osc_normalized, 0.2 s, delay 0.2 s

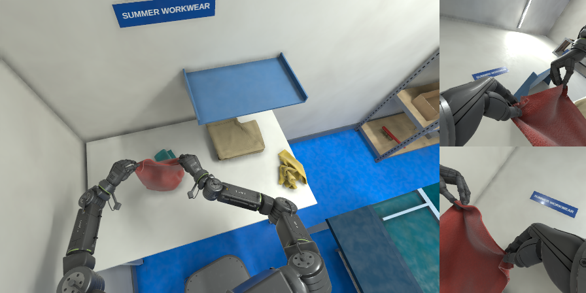R 634 -53 298, 69 27 -67, 69 1 72, 0, tips 14 32 106, 18 43 106, 6 43 106, -10 38 102, -24 40 92. L 680 121 332, 37 -75 -54, -24 49 -84, 0, tips 13 -31 106, 19 -45 106, 2 -41 106, -10 -39 102, -23 -40 91. Base. Camera 219 26 1214, 39 -26 -88, -46 -89 6

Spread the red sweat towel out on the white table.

[0.004, 0.027, 0.018, -0.076, -0.018, 0.013, 1.00, 0.000, 0.000, 0.000, 0.000, 0.000, 0.000, 0.000, 0.000, 0.000, 0.000, 0.000, 0.000, 0.000, 0.000, 0.000, -0.011, 0.043, -0.020, 0.012, 0.007, -0.018, 1.00, 0.000, 0.000, 0.000, 0.000, 0.000, 0.000, 0.000, 0.000, 0.000, 0.000, 0.000, 0.000, 0.000, 0.000, 0.000, 0.000, 0.000, 0.000]
